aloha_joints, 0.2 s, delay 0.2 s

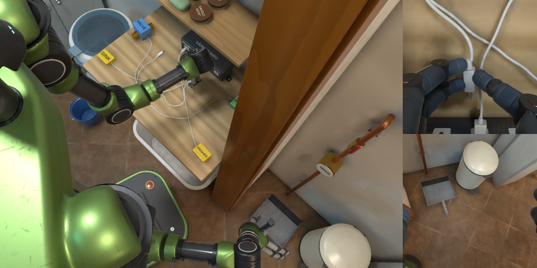R joints 37 -15 119 37 -95 41, 438 -381 142, 59 -26 -76, 0 -95 32, 126, tips 0 -75 146, 12 74 147, -12 74 147. L joints 3 10 84 -40 -98 -87, 511 314 57, 0 0 -100, -18 98 0, 5, tips 0 11 144, 12 -11 146, -12 -11 146. Torso joints 677. Base. Camera 180 -324 1271, 19 31 -93, 87 -49 2
[0.056, 0.168, 1.471, -0.694, -1.709, -1.517, 0.04, 0.000, 0.011, 0.144, 0.012, -0.011, 0.146, -0.012, -0.011, 0.146, 0.648, -0.260, 2.083, 0.651, -1.657, 0.717, 1.00, 0.000, -0.075, 0.146, 0.012, 0.074, 0.147, -0.012, 0.074, 0.147, 0.677, 0.000, 0.000, 0.000]

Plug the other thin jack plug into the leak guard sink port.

[0.228, 0.259, 1.331, -0.703, -1.546, -1.639, 0.00, 0.000, -0.009, 0.135, 0.012, 0.006, 0.139, -0.012, 0.005, 0.139, 0.647, -0.259, 2.082, 0.651, -1.656, 0.718, 1.00, 0.000, -0.075, 0.146, 0.012, 0.074, 0.147, -0.012, 0.074, 0.147, 0.677, 0.000, 0.000, 0.000]
